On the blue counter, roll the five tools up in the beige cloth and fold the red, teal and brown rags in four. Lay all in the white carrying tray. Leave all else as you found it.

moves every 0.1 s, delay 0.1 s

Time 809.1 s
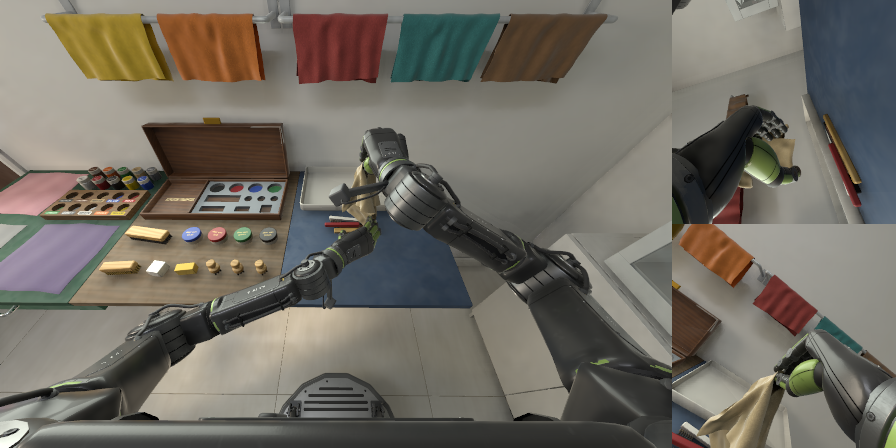C549 R516571358491572569490431571000t515538624i522550626m504549625r488556621l473549609e589589295 L513622349501535594401516495058t515490624i521417625m504417625r487416622l472414609e419614276 E500549

L500502484503500500500
L499501488503500500500
L499500492
L499500496
L500500498
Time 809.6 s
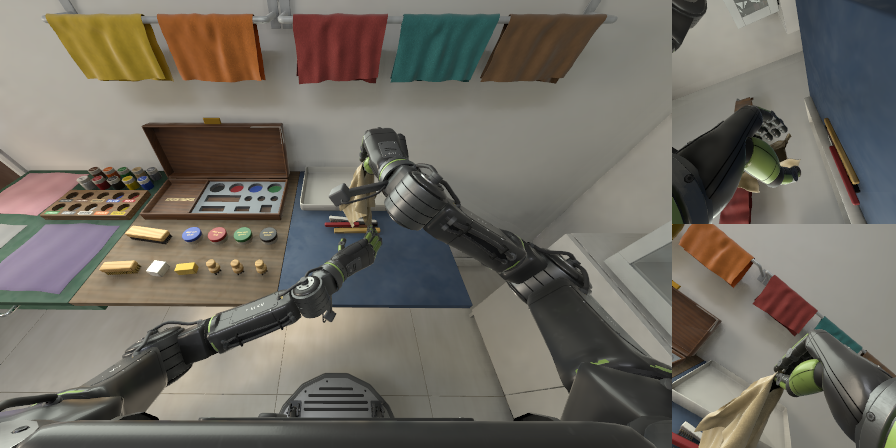C549 R516571358491572569490431571000t515538624i522550626m504549625r488556621l473549609e589589295 L513622343501531595402517495058t515490624i521417625m504417625r487416622l472414609e418618270 E500549

hold
hold
hold
hold
hold
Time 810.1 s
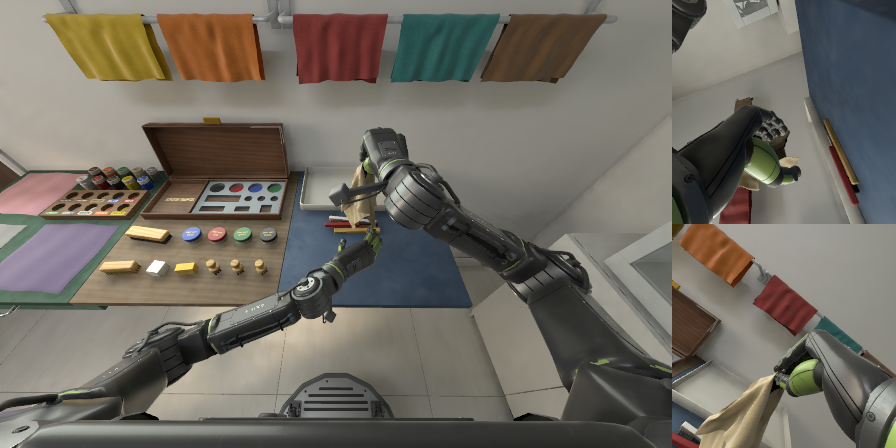C549 R516571358491572569490431571000t515538624i522550626m504549625r488556621l473549609e589589295 L513623343501531595401517495058t515490624i521417625m504417625r487416622l472414609e418618269 E500549

hold
hold
hold
hold
hold
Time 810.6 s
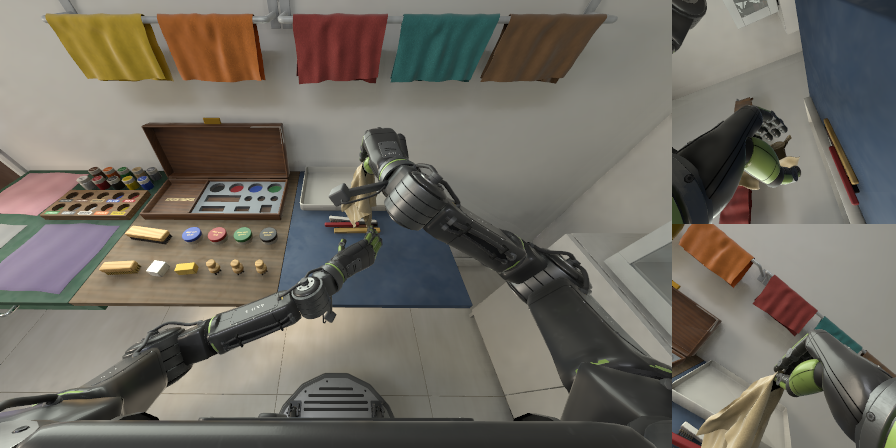C549 R516571358491572569490431571000t515538624i522550626m504549625r488556621l473549609e589589295 L513623343501531595401517495058t515490624i521417625m504417625r487416622l472414609e418618269 E500549

hold
hold
hold
hold
hold
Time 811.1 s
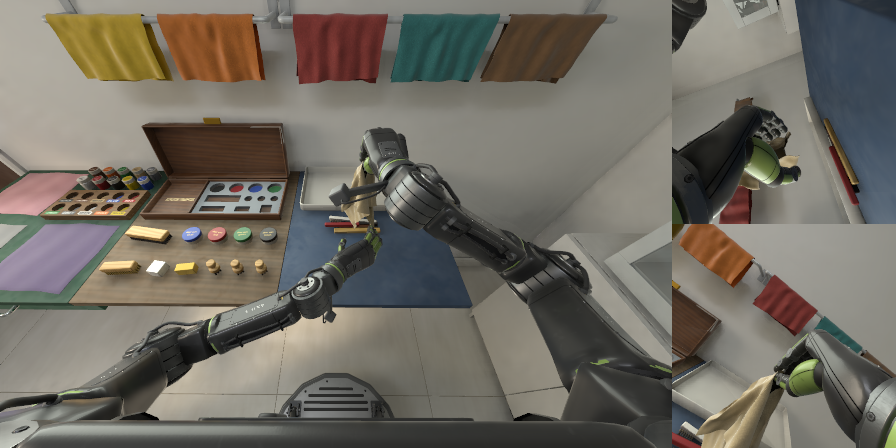C549 R516571358491572569490431571000t515538624i522550626m504549625r488556621l473549609e589589295 L513623343501531595401517495058t515490624i521417625m504417625r487416622l472414609e418618269 E500549

hold
hold
hold
hold
hold
